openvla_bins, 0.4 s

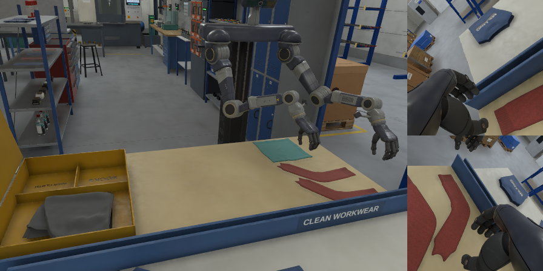R 491 43 1418, -4 91 41, 73 31 -61, 48, tips 15 16 124, 21 79 126, 4 78 125, -13 78 121, -27 81 109. L 796 87 1349, -2 94 34, -30 -33 90, 45, tips 15 -17 124, 21 -77 125, 4 -77 126, -12 -77 122, -28 -79 110. Base. Camera 809, 4 -91 -41

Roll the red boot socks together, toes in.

126 160 142 128 128 128 127 128 128 128 128 128 128 128 128 128 128 128 128 128 128 128 126 160 142 128 128 128 119 128 128 128 128 128 128 128 128 128 128 128 128 128 128 128 128 128 128
